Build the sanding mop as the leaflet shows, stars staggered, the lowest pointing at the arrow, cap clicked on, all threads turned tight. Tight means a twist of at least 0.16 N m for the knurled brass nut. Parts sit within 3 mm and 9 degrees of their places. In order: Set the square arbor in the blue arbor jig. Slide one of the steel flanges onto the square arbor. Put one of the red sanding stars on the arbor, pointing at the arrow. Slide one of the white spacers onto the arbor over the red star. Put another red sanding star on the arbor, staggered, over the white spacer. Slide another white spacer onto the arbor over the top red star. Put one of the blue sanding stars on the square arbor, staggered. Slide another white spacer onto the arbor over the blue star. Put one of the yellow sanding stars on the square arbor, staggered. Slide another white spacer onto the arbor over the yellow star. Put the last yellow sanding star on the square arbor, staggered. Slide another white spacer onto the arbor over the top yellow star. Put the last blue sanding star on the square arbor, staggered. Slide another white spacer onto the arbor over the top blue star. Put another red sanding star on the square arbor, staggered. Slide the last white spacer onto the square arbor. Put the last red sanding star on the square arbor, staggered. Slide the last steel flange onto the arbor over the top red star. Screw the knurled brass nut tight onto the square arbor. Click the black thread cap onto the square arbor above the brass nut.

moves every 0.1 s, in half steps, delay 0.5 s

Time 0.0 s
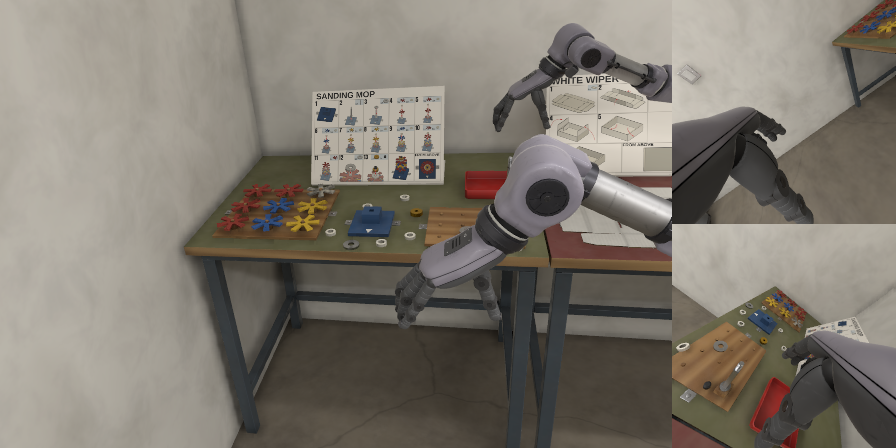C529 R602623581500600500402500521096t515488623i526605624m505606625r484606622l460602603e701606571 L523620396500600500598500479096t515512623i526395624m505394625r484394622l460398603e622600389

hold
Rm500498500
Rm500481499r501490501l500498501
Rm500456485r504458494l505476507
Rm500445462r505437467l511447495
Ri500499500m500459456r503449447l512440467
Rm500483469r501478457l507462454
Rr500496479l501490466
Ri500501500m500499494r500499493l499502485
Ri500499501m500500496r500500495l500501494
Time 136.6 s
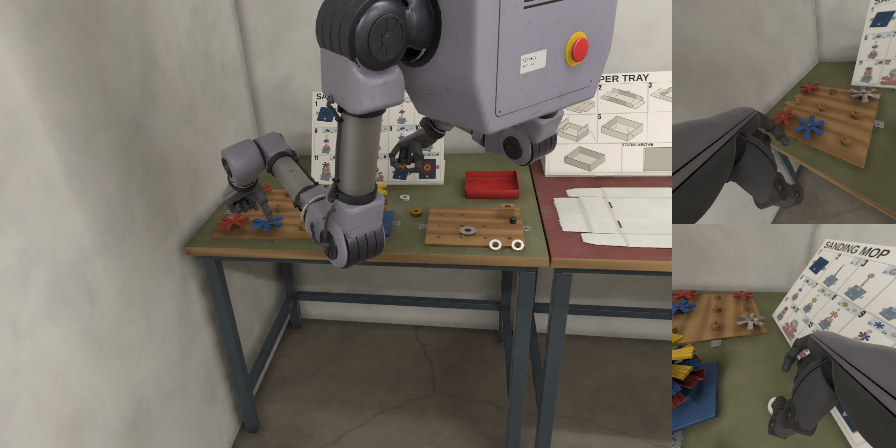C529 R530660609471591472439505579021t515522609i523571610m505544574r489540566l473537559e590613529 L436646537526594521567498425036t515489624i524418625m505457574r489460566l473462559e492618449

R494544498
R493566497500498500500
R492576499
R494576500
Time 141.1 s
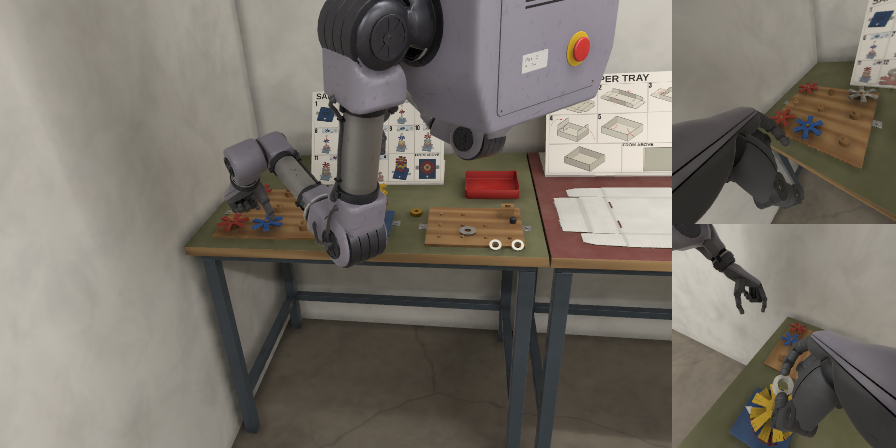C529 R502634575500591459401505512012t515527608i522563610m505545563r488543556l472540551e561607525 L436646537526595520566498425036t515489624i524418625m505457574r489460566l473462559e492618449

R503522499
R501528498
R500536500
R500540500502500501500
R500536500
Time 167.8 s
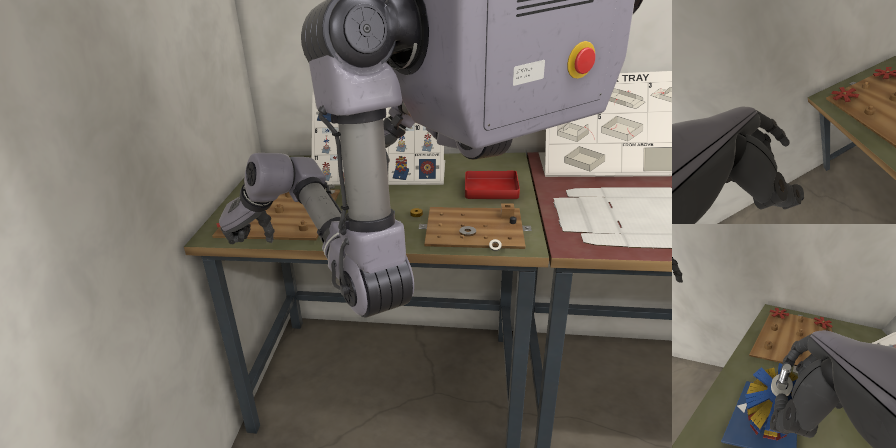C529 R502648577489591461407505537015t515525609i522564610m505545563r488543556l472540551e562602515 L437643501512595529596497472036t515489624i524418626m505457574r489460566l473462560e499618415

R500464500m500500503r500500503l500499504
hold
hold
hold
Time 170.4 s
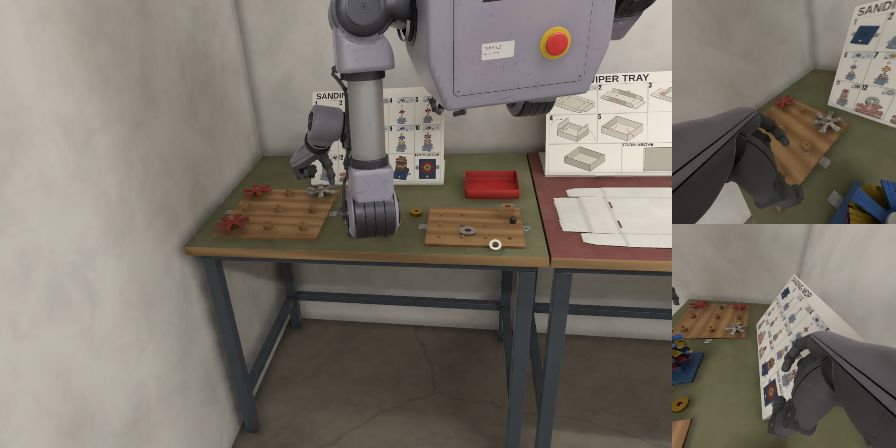C529 R567629632475591467426504568020t516522609i523571610m505543574r489540566l473538560e597596552 L473643576521595523579497439036t515489624i524418626m505457574r489460566l473462560e501618470

hold
hold
hold
L480504501500504500500
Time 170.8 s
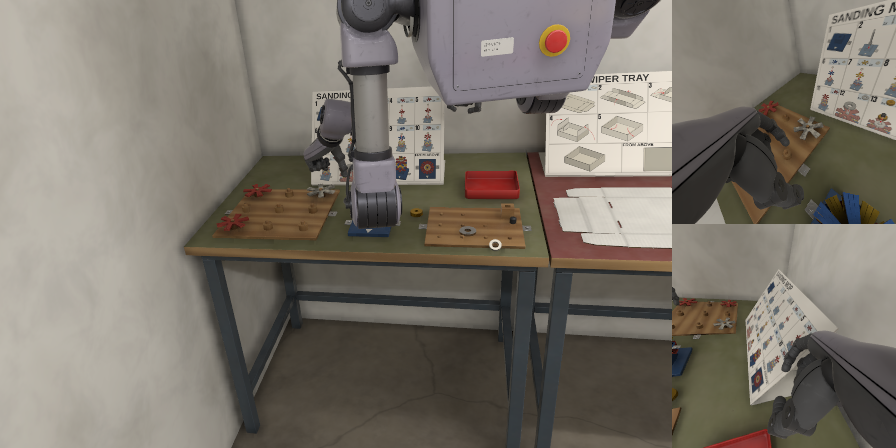C529 R575629635474591468429505570020t516522609i523571610m505543574r489540566l473538560e604595556 L479643583522595522577497436036t515489624i524418626m505457574r489460566l473462560e503618479

L456510501502506500500
L419518500502512498500
L394524498501516496500
L378526498504518497500
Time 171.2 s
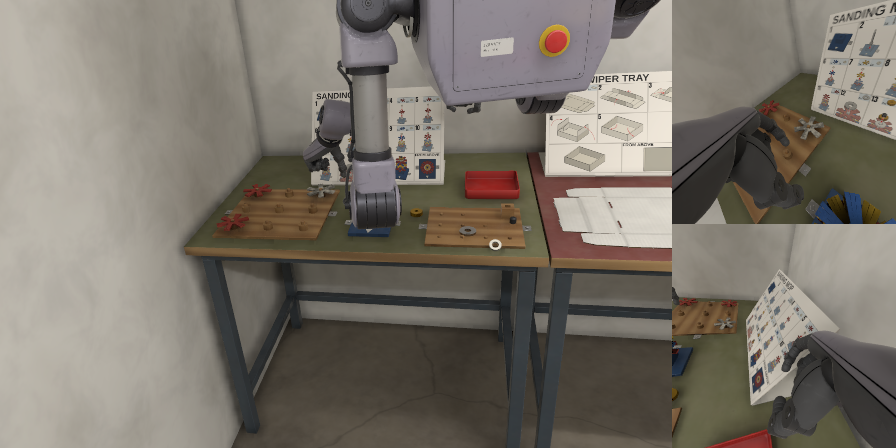C529 R575629635474591468429505570020t516522609i523571610m505543574r489540566l473538560e603595556 L479643583522595522577497436036t515489624i524418626m505457574r489460566l473462560e503618478

L372530499504520497500
L372532499503520495500
L368530500503520495500
L373528501503520495500
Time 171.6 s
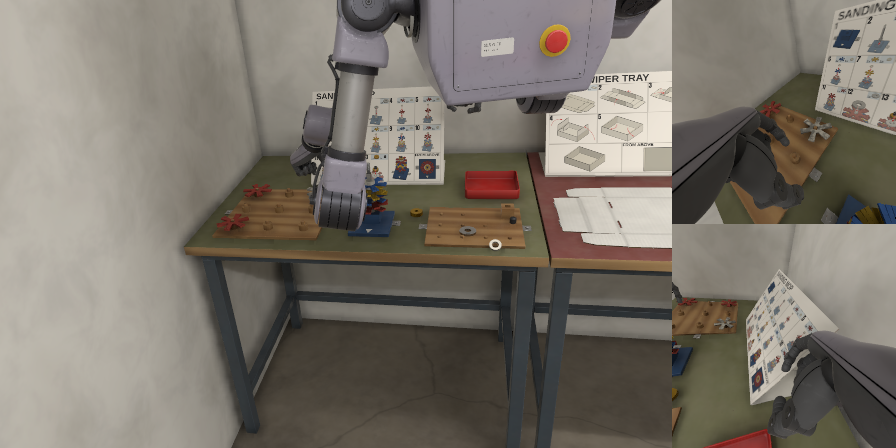C529 R575629635474591468429505570020t516522609i523571610m505543574r489540566l473538560e603595556 L468646583525594521573497431036t515489624i524418626m505457574r489460566l473462560e486615475

L379528500503518495500
L389524501504516497500
L399522499502514498500
L415520501500512498500
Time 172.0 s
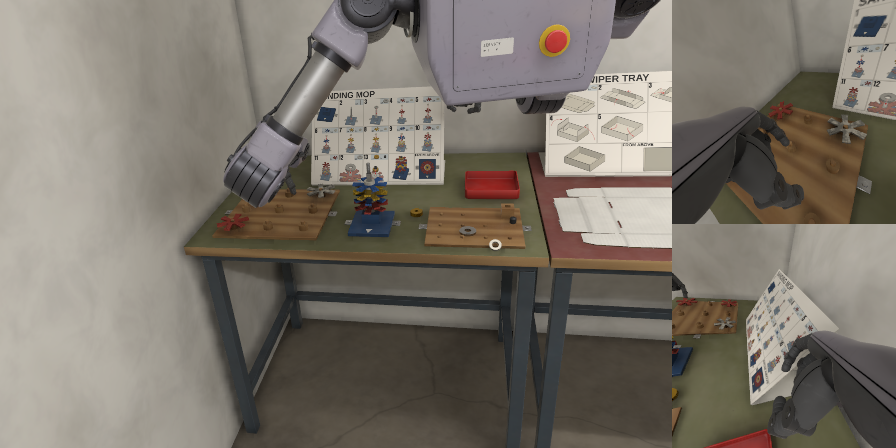C529 R575629635474591468429505570020t516522609i523571610m505543574r489540566l473538560e603595556 L442652583530593519562496422036t515489624i524418626m505457574r489460566l473462560e450596472

L427520501500510498500
L447522500502508500500
L467528499502506500500
L488522498
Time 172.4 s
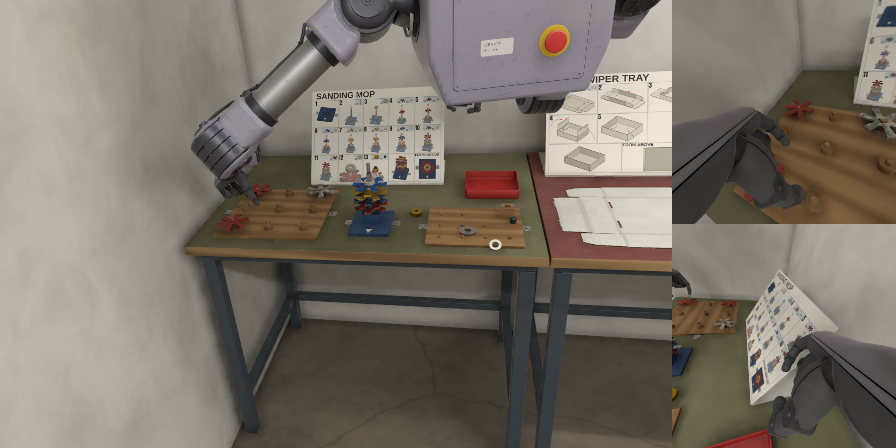C529 R575629635474591468429505570020t516522609i523571610m505543574r489540566l473538560e603595556 L418657583535592517551496414036t515489624i524418626m505457574r489460566l473462560e437583479

hold
hold
hold
hold
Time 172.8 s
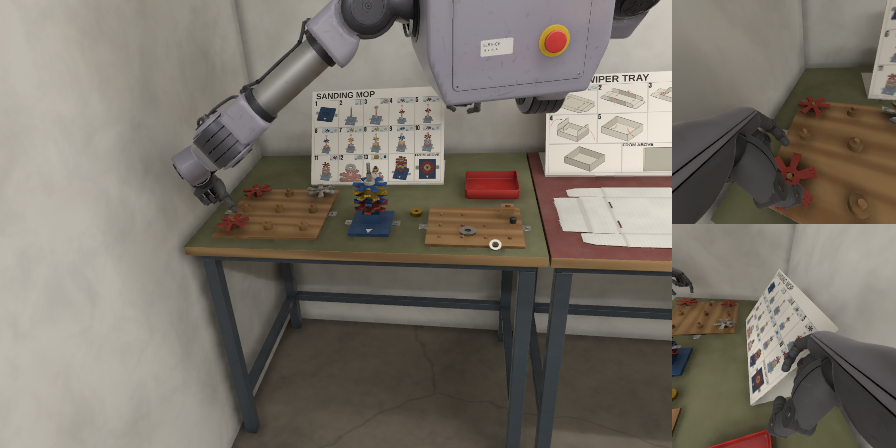C529 R575629636474591468429505570020t516522609i523571610m505543574r489540566l473538560e603596556 L405662583538591515545496411036t515489624i524418626m505457574r489460566l473462560e435583489

hold
L498500498
hold
hold
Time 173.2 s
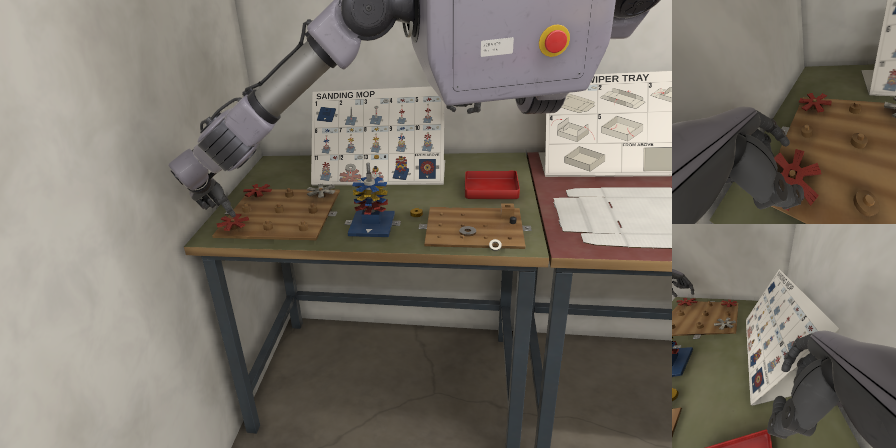C529 R575629635474591468429505570020t516522609i523571610m505543574r489540566l473538560e603595556 L404664583538591515545496411036t515489624i524418626m505457574r489460566l473462560e437585492

hold
L502514500
L502528502
L502540502
L500542502
L500536500
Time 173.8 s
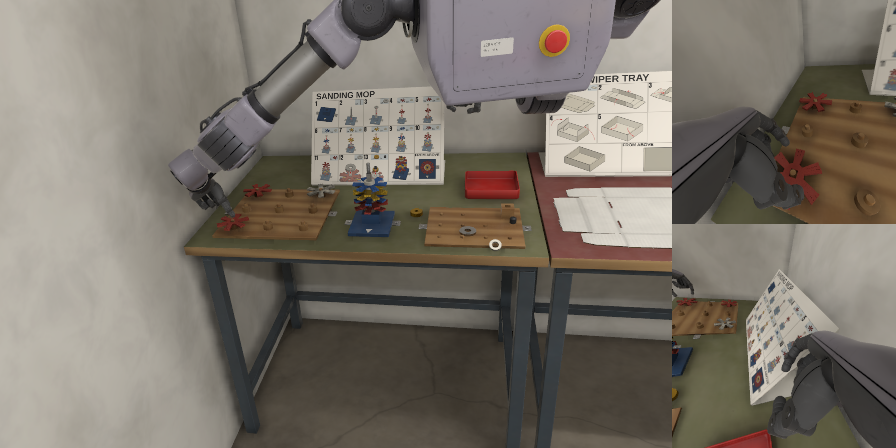C529 R575629635474591468429505570020t516522609i523571610m505543574r489540566l473538560e603595556 L404664583538591515545496411036t515489624i524418626m505457574r489460566l473462560e436585491

L500524500
L500512500
hold
hold
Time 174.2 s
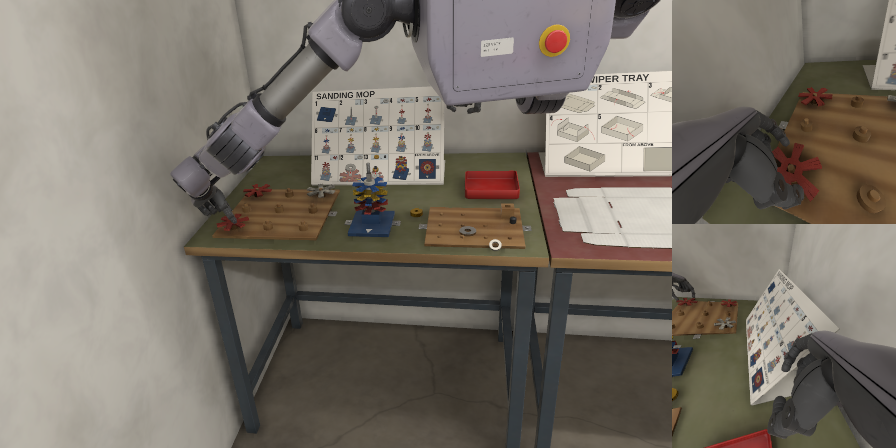C529 R575629635474591468429505570020t516522609i523571610m505543574r489540566l473538560e603595556 L404670583538591515545496411036t515489624i524418626m505457574r489460566l473462560e439588494

hold
Lt500499500i500502500
Lt500496500i499505500
hold
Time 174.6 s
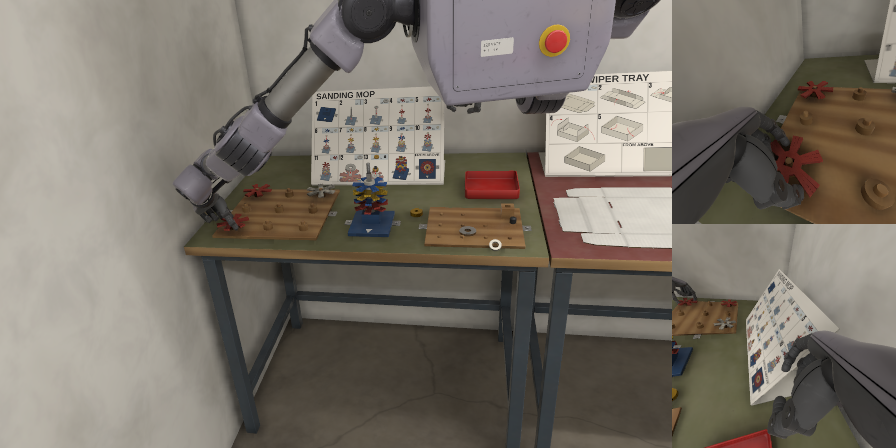C529 R575629635474591468429505570020t516522609i523571610m505543574r489540566l473538560e603595556 L404674583538591515545496411036t515489624i524418626m505457574r489460566l473462560e442591499

Lt500496500i499505500
Lt500497500i499505500
Lt500497500i499505500
Lt500496500i499505500
Lt500496500i499506500
Lt500496500i499506500
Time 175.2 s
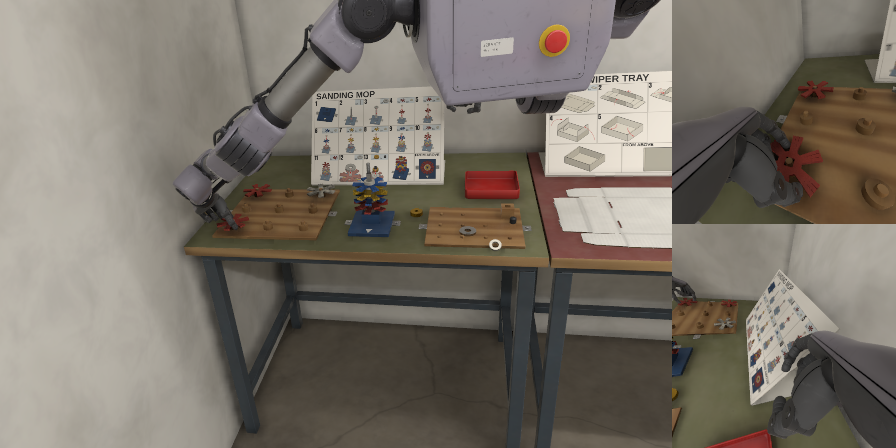C529 R575629635474591468429505570020t516522609i523571610m505543574r489540566l473538560e603595556 L404674583538591515545496411031t515486624i523423626m505457574r489460566l473462560e442591499

Lt501500500i500502500
Lt501494499i500506498l500500499
Lt501488498i499512496m500500497r500500497l500500497
L500498500t501483497i499516495
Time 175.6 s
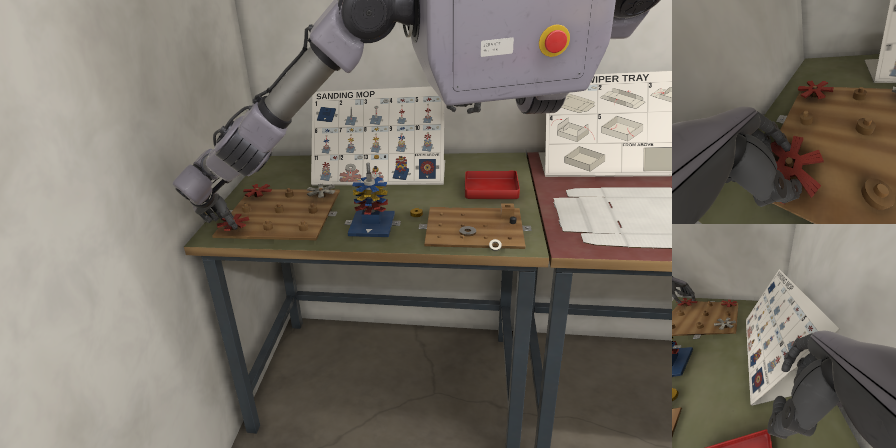C529 R575629635474591468429505570020t516522609i523571610m505543574r489540566l473538560e603595556 L404674583538591515545496411025t515482624i523428626m505457574r489460566l473462560e442591499

L502486500m500500497r500500497
L504470497t502486497i499515496m500500497r500500497l500500498
L522460497t503486497m500500497l500500498
L546456495m500500497r500500497l500500498
